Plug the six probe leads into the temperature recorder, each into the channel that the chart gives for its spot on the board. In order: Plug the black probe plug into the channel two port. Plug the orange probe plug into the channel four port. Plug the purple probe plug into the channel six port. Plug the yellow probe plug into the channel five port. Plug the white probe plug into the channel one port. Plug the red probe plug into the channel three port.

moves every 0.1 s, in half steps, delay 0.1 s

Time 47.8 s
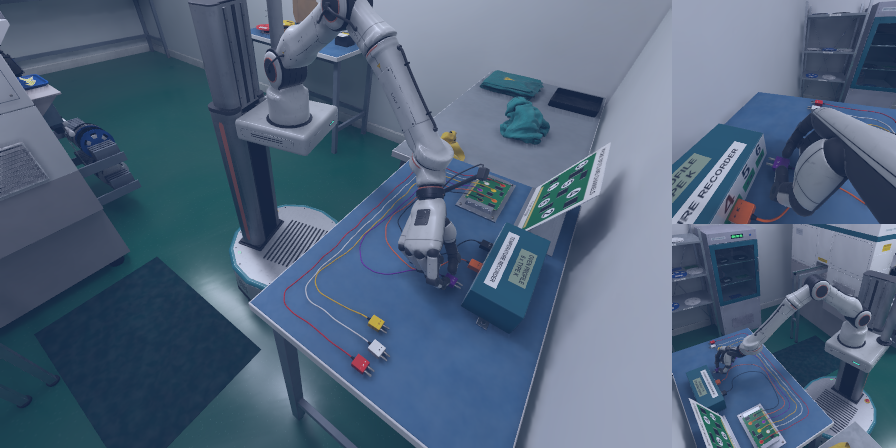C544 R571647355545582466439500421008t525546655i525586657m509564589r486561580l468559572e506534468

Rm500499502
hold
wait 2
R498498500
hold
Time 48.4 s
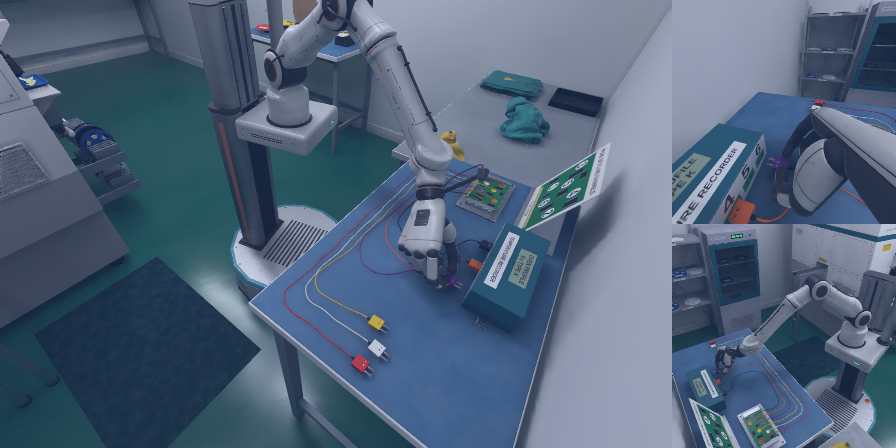C544 R571647355545582466439500421008t524545654i525586657m509563592r486560582l469558574e506534468

R498498502
hold
hold
R505496495500498500500
R513496488500496500500
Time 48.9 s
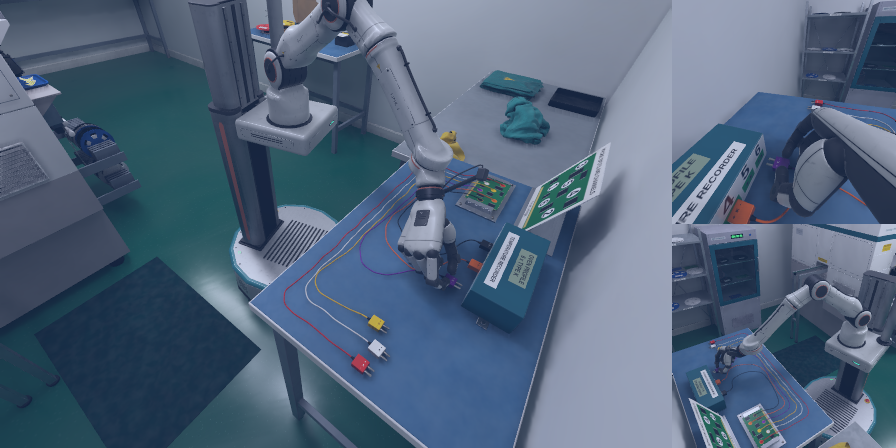C544 R571647355545582466439500420008t524545654i525586657m509563592r486560582l469558574e506534468

R513496488i500497499m500500501r500500501l501500501
R510498492t500503499m500500502
R509496494
R509498496t501504499i501496498m500500502r500499501l501499501
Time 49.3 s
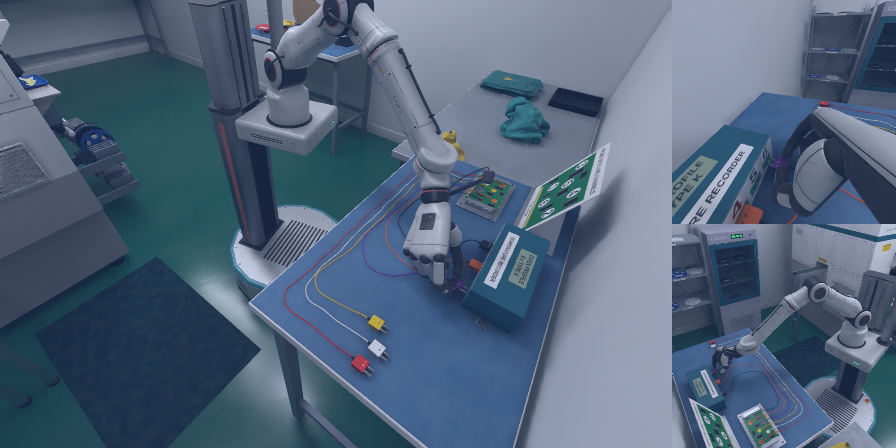C544 R574647352546582467441501420008t524545654i525586657m509563593r486560583l469558575e507536467

R507496497t501508498i501493497m500500501
Rt501511496i502489495m500500499r500500499l500500499
R502498500t501512495m500501497r499501497l500501498
R502498498i502488495m500501496
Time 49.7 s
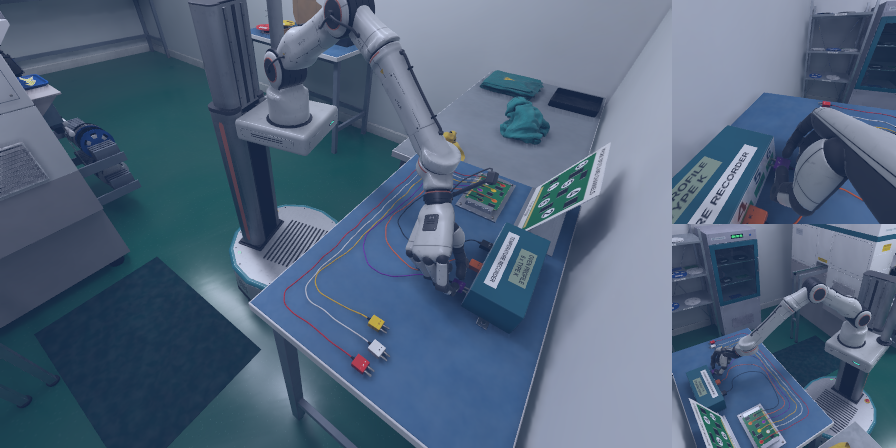C544 R575647351546582467441500420007t524546655i525586657m509563594r486559583l469558575e508537466

R504498499t501513494i502487494m500501497r499501497l500501498
R504496499t502516493i503484492r500501498
R506496499t503518492i504482491m500500499l500501499
R504496499t503521490i504480489m500500499r500501499
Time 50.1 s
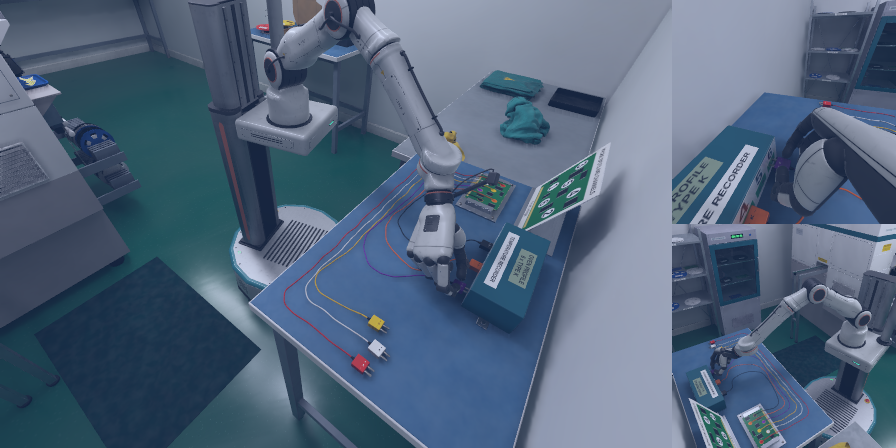C544 R576647351546582467441501420008t523546655i525586657m509564590r485560580l469559573e508538466

R504498499t503523489i504478488
R506498499t504525488i504476486
hold
Rt504525487
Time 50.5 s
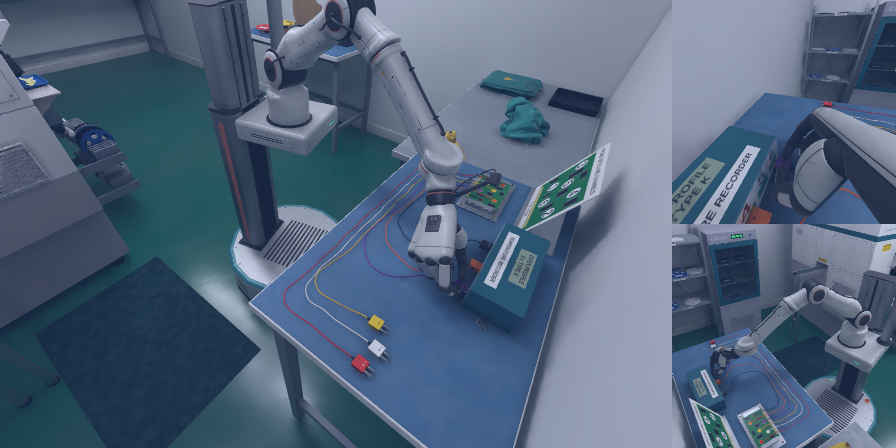C544 R576647350546582467440500420007t523546655i525586658m509564589r486561579l468559572e508538466

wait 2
R502498500t502513495i502487494
R500498502t501500500i500499500
R497498504t500499500i500501500
R494496507t500498500i500502500
R485496515502502502500t500498500
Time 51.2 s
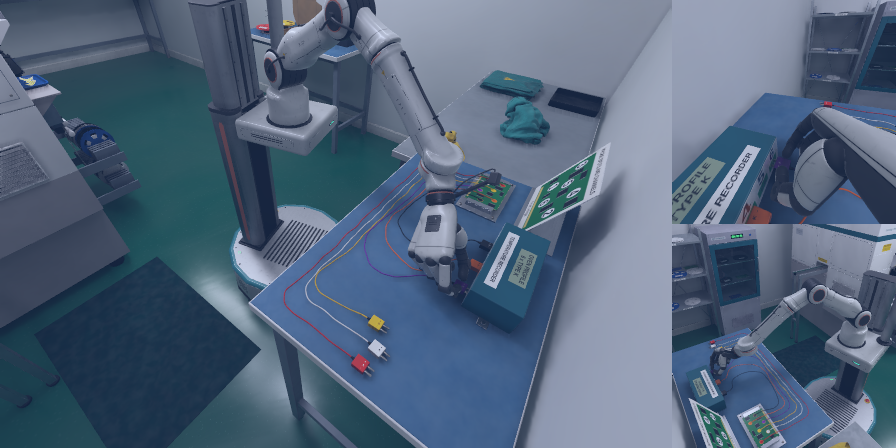C544 R576647351546582467441500420008t524546655i525586658m509564589r486561579l468559572e508538466

R477498520503504505500t501504500i501495499m500498516r500496514l502496512
R477508520503504505500t501506500i501493499
R483518515503504505500
R490512508t500504500i500496500
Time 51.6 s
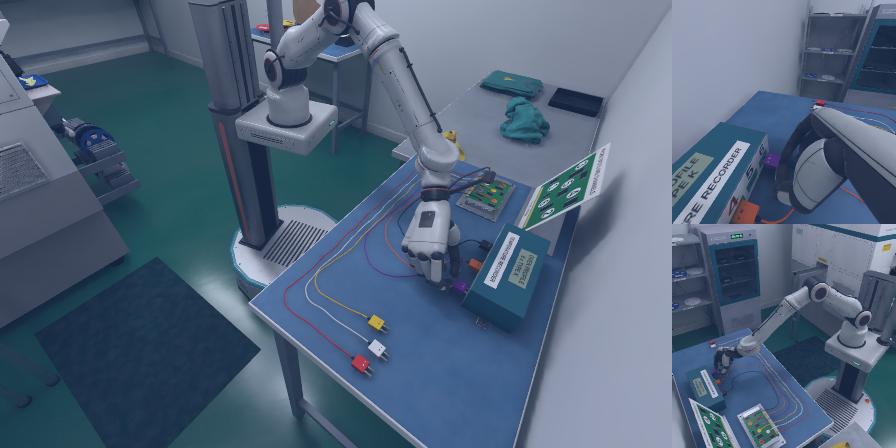C544 R572649354542584467439500421001t524549655i526582657m509561604r486557592l470555583e507536467

Ri500498500r500500501
Rt500503500
Rt500500499i500497499
R500498500t500501500i500499500
R502498498t500501500
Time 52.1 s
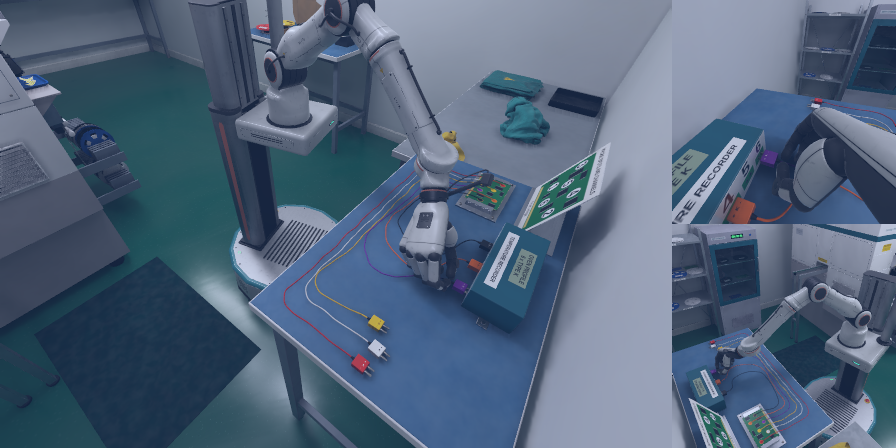C544 R571650355542585467438500421000t524553655i526580657m509562605r486557594l470555584e508536467

R505498497
R511498494
R516498491
R521494488
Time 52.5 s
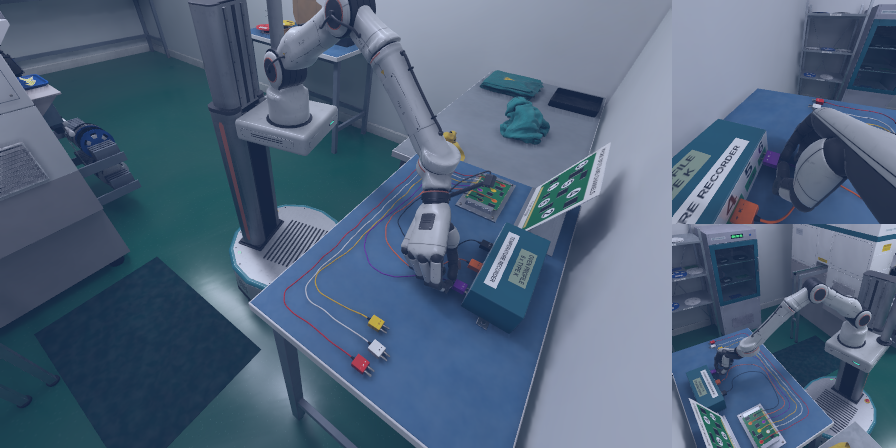C544 R572650354541585468438500422000t524554655i526580657m509562605r486557594l470555584e508537466

R528494485
hold
R520494492
Rt502500501i500501502
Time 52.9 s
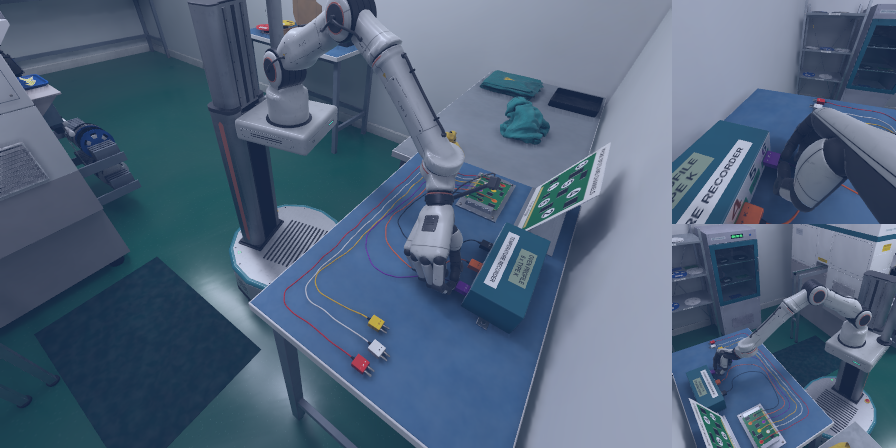C544 R574650353541585467437500422000t523554654i526579655m509562605r486557594l470555584e509539466

hold
R518494494t503496501i499505502
R508494502t503494501i499506503
R498494510i499506503
R494492509t503488501i499512502m499500500
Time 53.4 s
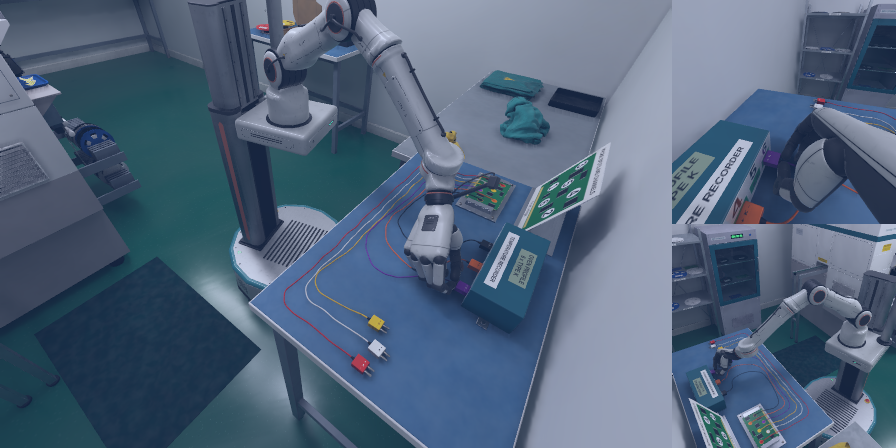C544 R574650353542585467438500422000t524553654i526581656m509562605r486557594l470555584e509539466

R492488507t501488500i499511499
R491476506t499493500i499506499
R485468505t498499500i499500499
R473464502m501500500
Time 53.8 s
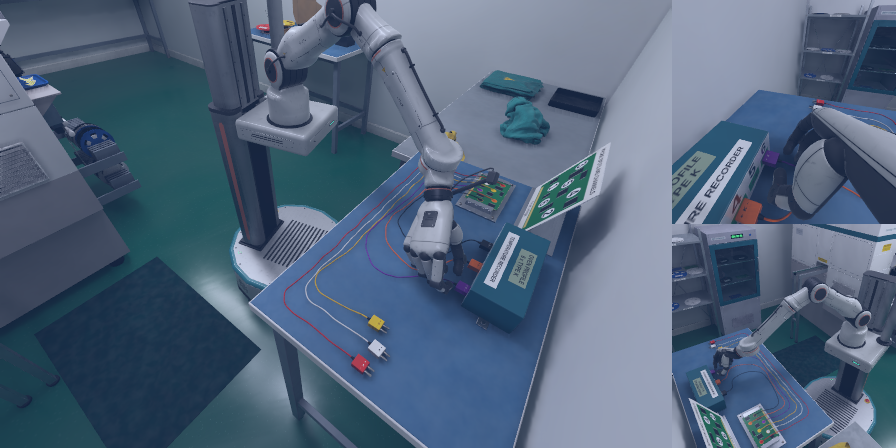C544 R573647354542585467438500422016t526540655i525594657m508562605r486557594l470555584e508536467

R460466496
R442476486
R429490479
R416496470498500498500
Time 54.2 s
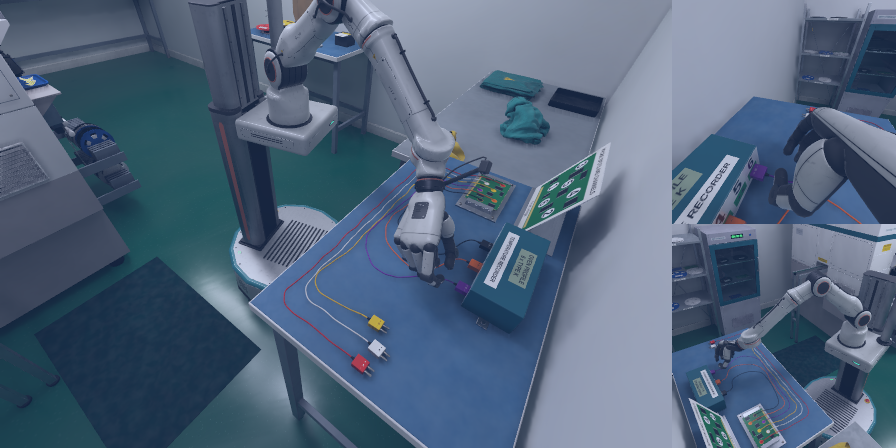C544 R565641353541585467438500421014t524541655i524592657m509562605r486557594l470555584e502530469

R411498467
R405500466498498500500
R407500466
R411500467
